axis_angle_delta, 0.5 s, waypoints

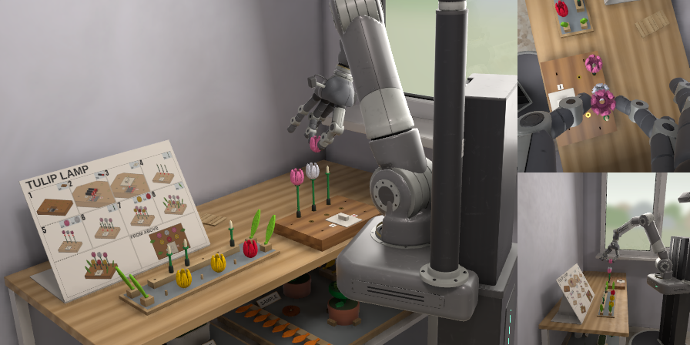R 406 -348 1038, 31 32 -90, 80 -60 6, 28, tips 0 -28 176, 30 95 177, 0 24 178, -30 95 176. Base. Camera -342 1381 1608, 45 -83 -33, -89 -46 -6

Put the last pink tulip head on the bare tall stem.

position: -1.1 -4.5 -4.2; rotation: -0.72 0.33 -0.62 0.1; gripper: 1.3; thumb: 0.0 0.8 -0.3; index: 0.0 0.0 0.0; middle: 0.0 -1.2 -0.4; ring: 0.0 0.1 -0.1
base: 0.0 0.0 0.0
